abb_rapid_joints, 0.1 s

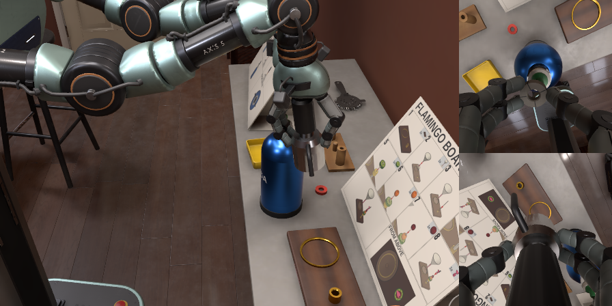R joints 74 -9 42 -3 -107 -154, 719 -145 344, 15 2 -99, -94 32 -14, 45, tips 0 -31 145, 12 31 146, -12 31 146. L joints 68 -17 42 -6 -109 89, 676 68 289, 3 -1 -100, -25 -97 0, 22, tips 0 19 145, 12 -19 146, -12 -19 146. Torso joints 796. Base. Camera 702 -837 815, -14 80 -59, 99 15 -3
T_ROB_R: MoveAbsJ [74.2,-8.8,41.6,-2.6,-106.9,-154.3], vmax, fine, tool0;
T_ROB_R: g_MoveTo 44.7;
T_ROB_R: Set_thumb [0.0,-31.0,144.9];
T_ROB_R: Set_index [11.5,31.0,146.2];
T_ROB_R: Set_middle [-11.5,30.6,146.1];
T_ROB_L: MoveAbsJ [68.5,-16.8,41.9,-6.5,-109.0,88.9], vmax, fine, tool0;
T_ROB_L: g_MoveTo 21.7;
T_ROB_L: Set_thumb [0.0,19.4,144.8];
T_ROB_L: Set_index [11.5,-19.2,146.3];
T_ROB_L: Set_middle [-11.5,-19.5,146.4];
Set_torso [795.5];
Set_base [0.0,0.0,0.0];

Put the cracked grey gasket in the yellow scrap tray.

T_ROB_R: MoveAbsJ [74.2,-8.9,41.9,-2.6,-107.1,-154.3], vmax, fine, tool0;
T_ROB_R: g_MoveTo 29.8;
T_ROB_R: Set_thumb [0.0,-5.3,136.0];
T_ROB_R: Set_index [11.5,9.1,140.2];
T_ROB_R: Set_middle [-11.5,11.1,140.9];
T_ROB_L: MoveAbsJ [60.3,-14.5,58.4,-8.0,-110.3,86.0], vmax, fine, tool0;
T_ROB_L: g_MoveTo 7.2;
T_ROB_L: Set_thumb [0.0,12.8,142.7];
T_ROB_L: Set_index [11.5,-13.8,144.9];
T_ROB_L: Set_middle [-11.5,-13.8,145.0];
Set_base [-0.1,0.0,0.0];
